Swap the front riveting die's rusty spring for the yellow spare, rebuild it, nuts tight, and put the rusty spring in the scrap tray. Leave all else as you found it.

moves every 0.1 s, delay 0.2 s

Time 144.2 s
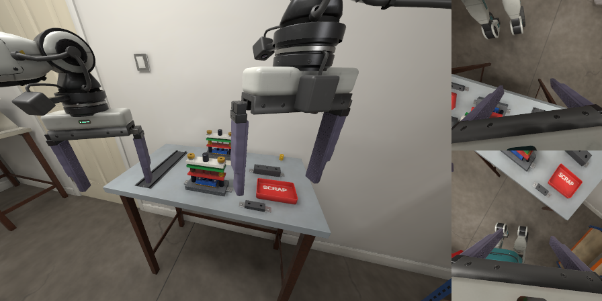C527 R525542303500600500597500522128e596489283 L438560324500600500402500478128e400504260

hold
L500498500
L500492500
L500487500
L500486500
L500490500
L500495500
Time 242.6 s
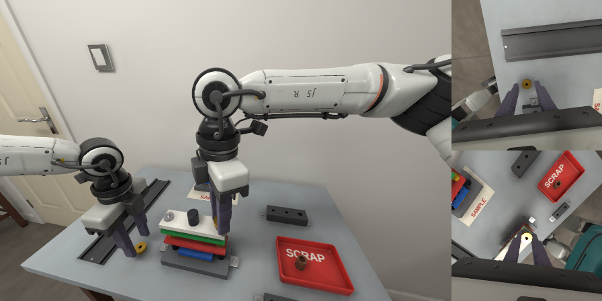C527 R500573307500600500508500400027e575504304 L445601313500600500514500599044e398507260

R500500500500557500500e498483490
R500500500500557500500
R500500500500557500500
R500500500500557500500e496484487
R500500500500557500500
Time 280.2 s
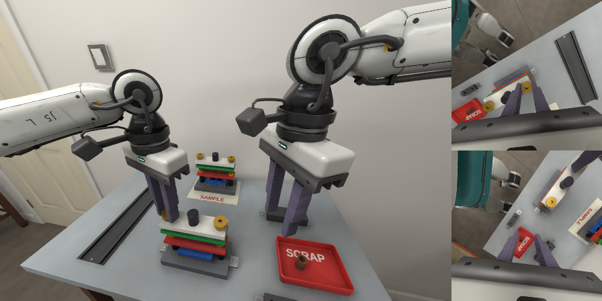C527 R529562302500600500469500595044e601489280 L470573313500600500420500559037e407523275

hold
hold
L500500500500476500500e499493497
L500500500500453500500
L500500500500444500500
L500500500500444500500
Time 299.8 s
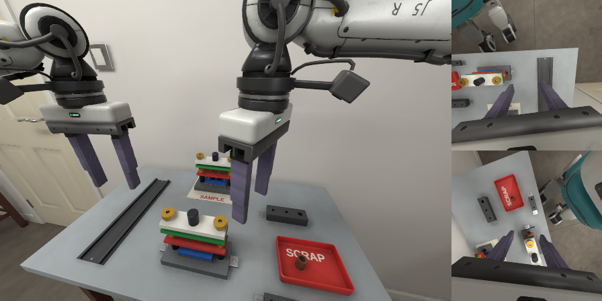C527 R519552302499600500440500420070e593493289 L443555318500600500400500509070e398511263

R513499497
R505500499
hold
hold
hold
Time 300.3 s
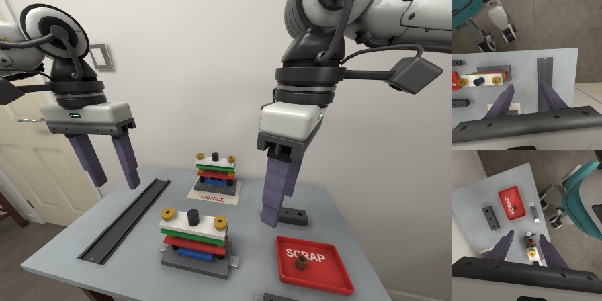C527 R526551300500600500440500420070e599495287 L443555318500600500400500509070e398511263

hold
R500501500
hold
hold
hold
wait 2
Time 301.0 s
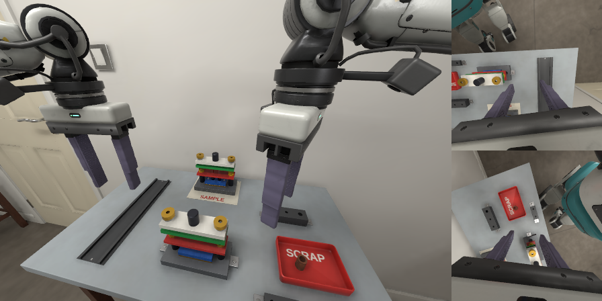C527 R526551300500600500440500420070e599495287 L443555318500600500400500509070e398511263

hold
hold
hold
hold
hold
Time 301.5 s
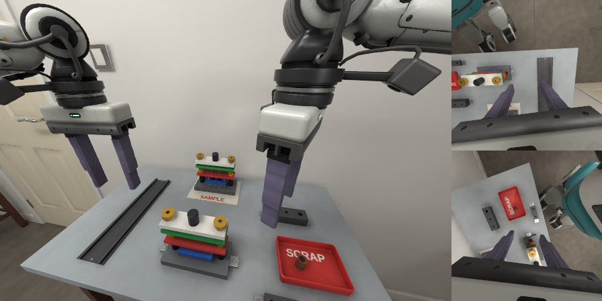C527 R526551300500600500440500420070e599495287 L443555318500600500400500509070e398511263

done
